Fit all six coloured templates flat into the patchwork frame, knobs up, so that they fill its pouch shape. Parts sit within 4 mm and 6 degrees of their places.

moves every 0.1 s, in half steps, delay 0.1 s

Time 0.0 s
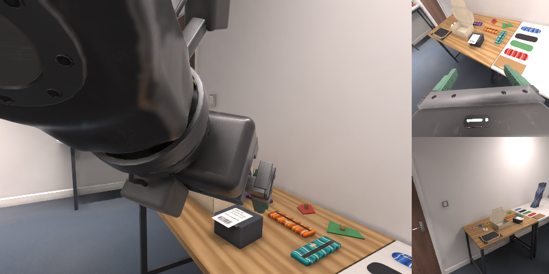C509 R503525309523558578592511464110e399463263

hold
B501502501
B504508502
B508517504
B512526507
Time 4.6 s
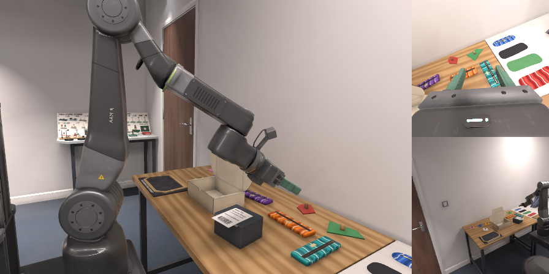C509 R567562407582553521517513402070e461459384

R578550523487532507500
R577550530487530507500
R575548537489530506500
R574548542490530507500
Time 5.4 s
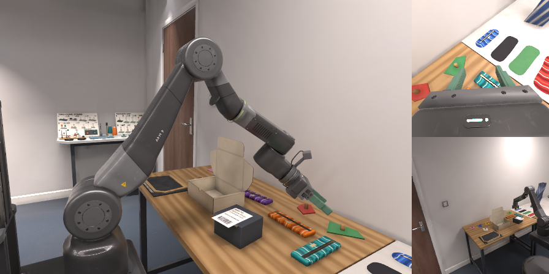C509 R602585424574561473469497405070e502483408

R559544571501528501500
R550540569504524501500
R542532560504518501500
R533524549506514500500
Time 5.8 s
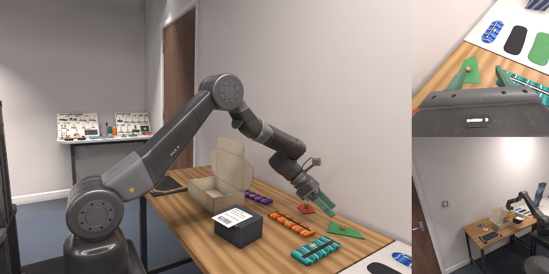C509 R613594437567563461451497413070e512498418

R520516534504510499500
R512508520504506499500
hold
R500498500
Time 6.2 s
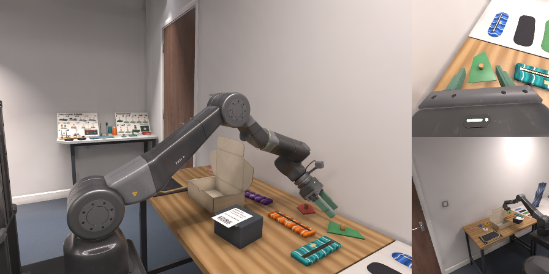C509 R619598446563565457444500417070e518508424

hold
hold
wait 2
R499496499
hold
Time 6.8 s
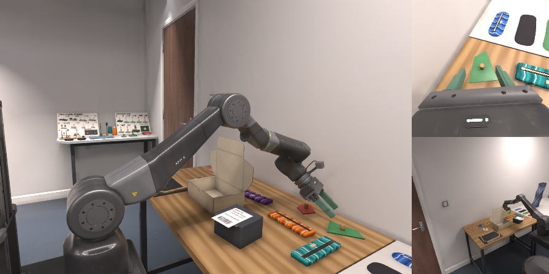C509 R619598446563565458444500417070e518508424

hold
hold
R508514491500500500484
R518530481500500500463
R525542474
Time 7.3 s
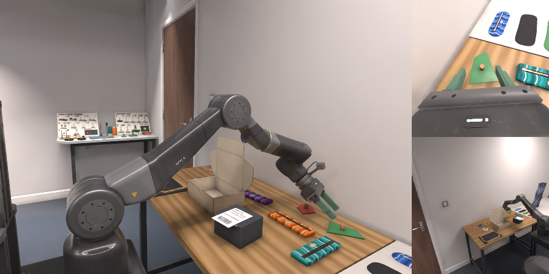C509 R620600445563565457444500417070e518509424

R528540474
R521532481
R513518487499498499500
R506506494
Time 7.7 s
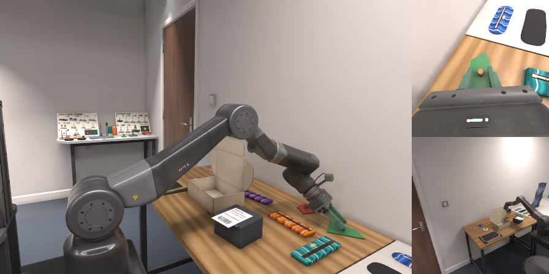C509 R626608440563565457444500417033e523516422

R500500497500500500500
hold
R497498500500500500467
hold
hold
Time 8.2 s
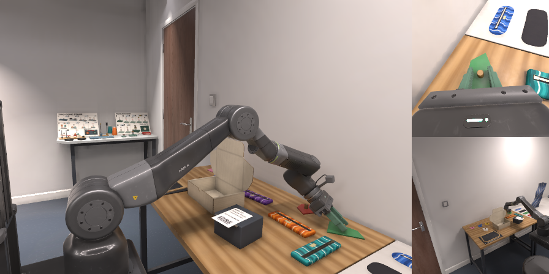C509 R626609440563564457445500417033e524517422

hold
hold
hold
hold
hold
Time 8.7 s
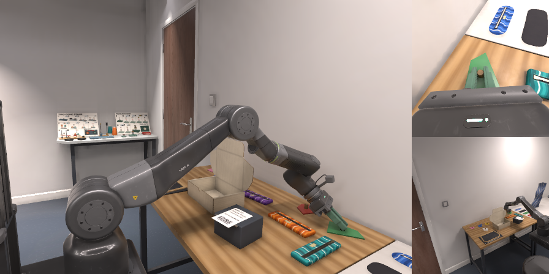C509 R626609440563564457445500417015e524517422

R499484499
R499464499
R499438499
R499416499
R496394501503500497500
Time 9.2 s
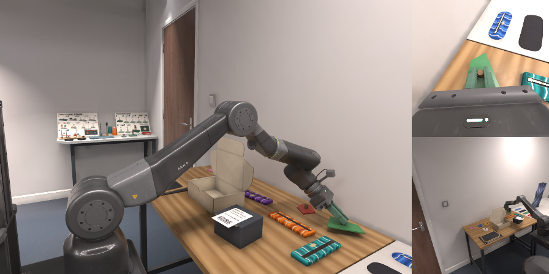C509 R626602439563565457445500417014e522513421

R492380503503498494500
R483366506503494489500
R475360509504494484500
R466358512504492482500
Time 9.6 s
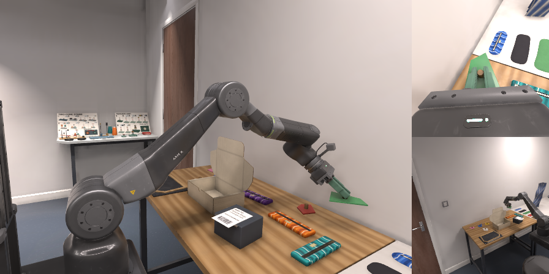C509 R624576440567562460447504416014e513498417

R461362515503488480500
R452372517503486480500
R446384520503486480500
R445404519501484482500
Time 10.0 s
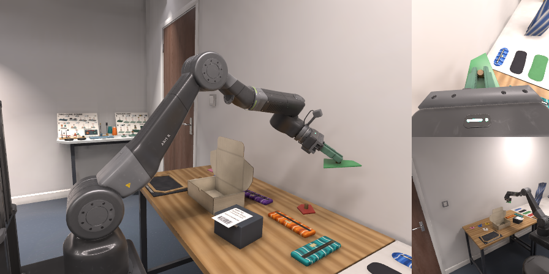C509 R616546444579552468455513412014e497481412

R446426520500484486500
R446454520497484489500
R445478522496484493500
R445492522494484494500
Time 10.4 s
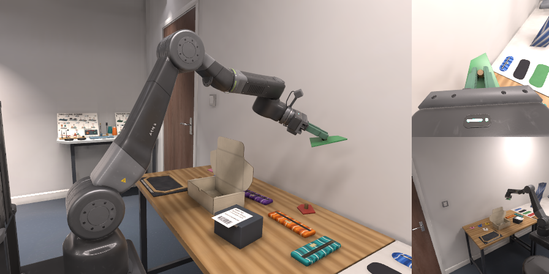C509 R604529449588543478469517407014e482471407

R444496523496482496500
R444496523496482496500
R447496523496482496500
R447498523496480496500
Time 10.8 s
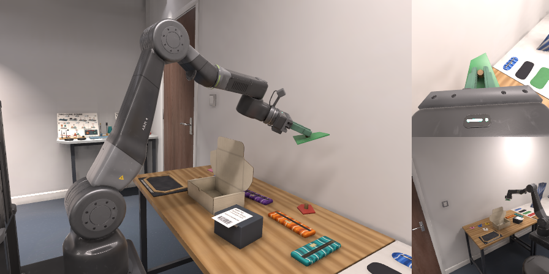C509 R592528454592538489482515403014e473466405

R445498525496480496500
R445498525496480496500
R447498526496480496500
R447498526499480496500
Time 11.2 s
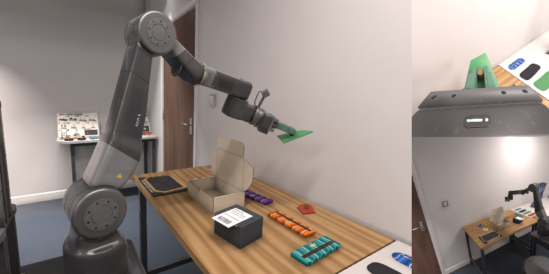C509 R579528461594535504500511401014e463462401

R445498527499480496500
R447498529497480497500
R447496529497478497500
R448498527499478496500
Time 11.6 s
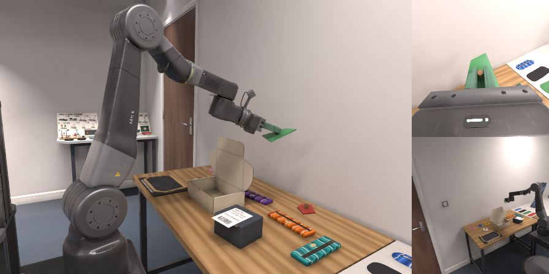C509 R567528467593532518515509402014e456460397

R448498527499478496500
R448498530499478496500
R447498532500478497500
R447500532499478499500
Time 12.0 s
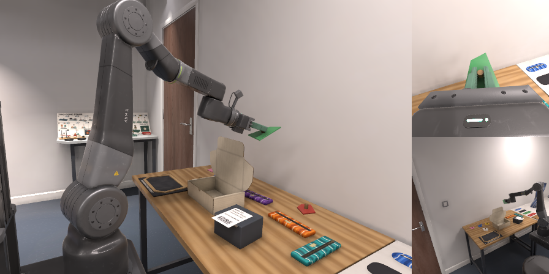C509 R555528474590530533532507406014e451458394

R448498530499478496500
R448498530499476496500
R447498532499476499500
R447498532499478499500
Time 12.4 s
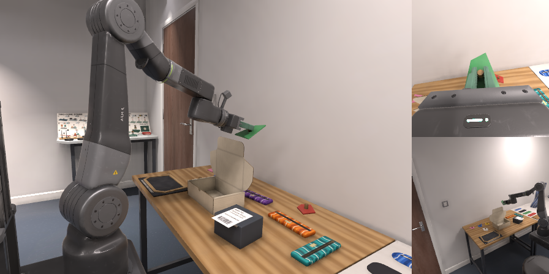C509 R545528481584528546546505412014e447458392

R448498533500478497500
R449498534500478497500
R449498534499476499500
R448500533499476499500
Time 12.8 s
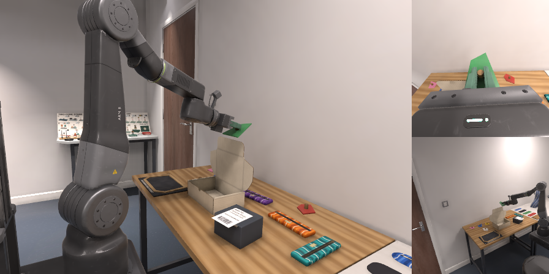C509 R533527489576527559561504421014e445457390

R448500533499478499500
R449500534499478499500
R448498536499476499500
R449498534497478497500
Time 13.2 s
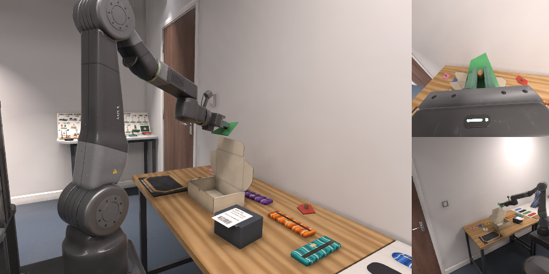C509 R522528497565527571574502432014e443457389

R449498534497478497500
R451498536497478500500
R452498534497478500500
R472498520499486499500
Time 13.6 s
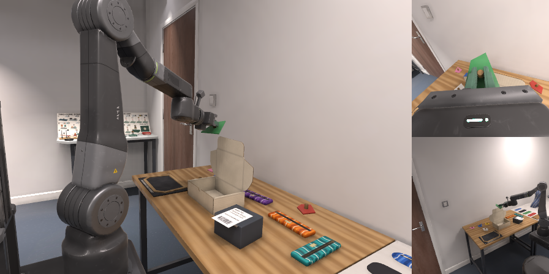C509 R511528505552528581584499446014e442457389

R490498504
hold
hold
hold
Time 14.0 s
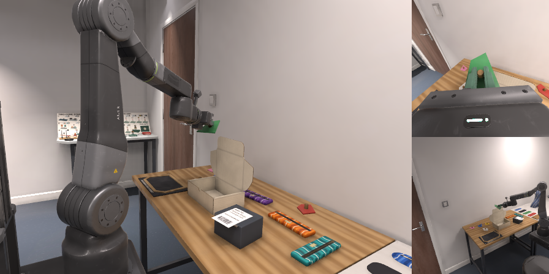C509 R507527508547528583587499451014e442457390

hold
R501500499
R503502497
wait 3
R478498514500490500500
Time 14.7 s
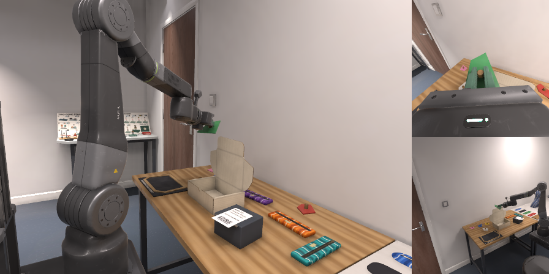C509 R507528508547529583587499451014e443457390

R458500532499482499500
R449500537499478499500
R449498537497478500500
R449498537496478499500
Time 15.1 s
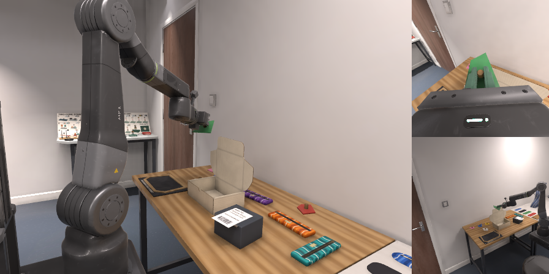C509 R499528514536529589593498463014e443458393

R451498539494480497500
R452498537496480499500
R452498537496480499500
R452502537496480499500
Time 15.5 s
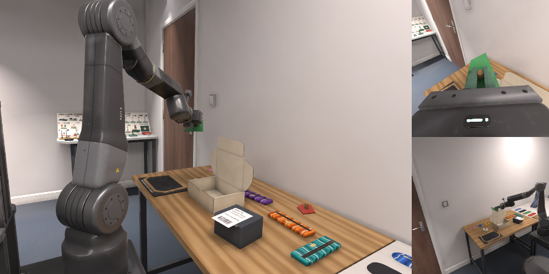C509 R489528522524532592597495476014e443458396

R451510539496480499500
R451528539492480500500
R454544539489480500500
R455564537484480502500
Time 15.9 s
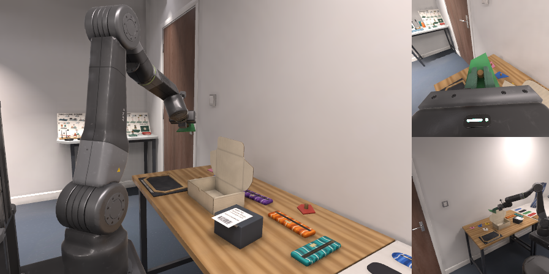C509 R478532531510536593599494492014e444459403

R455578537482480502500
R454590536480482500500
R454598536479482502500
R457606536479482502500
